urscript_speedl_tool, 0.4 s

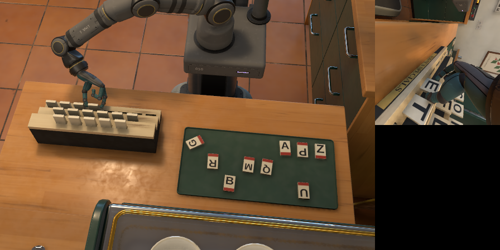R -322 1273 834, -8 65 -76, 100 2 -9, 25, tips 13 14 104, 13 64 105, 6 38 53. Base. Camera 1334, -1 86 51, 100 1 0

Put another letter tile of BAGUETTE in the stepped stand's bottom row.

speedl(in_tool([0.032, 0.061, -0.091, 0.00, 0.35, 0.00]), a=5)
rq_move(176)
set_thumb([0.000, 0.001, 0.000])
set_index([0.000, 0.004, 0.000])
set_middle([0.000, -0.001, 0.011])
set_base([0.000, 0.000, 0.000])
